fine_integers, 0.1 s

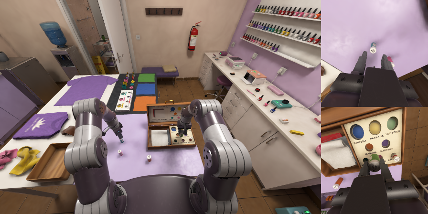R 465 -201 932, 0 1 -100, -3 -100 -1, 33. L 480 290 914, -1 0 -100, -78 -63 0, 44. Base. Camera 25 -5 1663, 70 -4 -71, -6 -100 0
46455,-20143,93151,-31329,455,27,3294,47953,29009,91357,28336,-13550,-92,4389,0,0,0

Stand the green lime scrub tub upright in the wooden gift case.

48923,-22493,92996,-31390,659,-29,2706,47957,29017,91349,28333,-13549,-105,4389,2,-2,-2
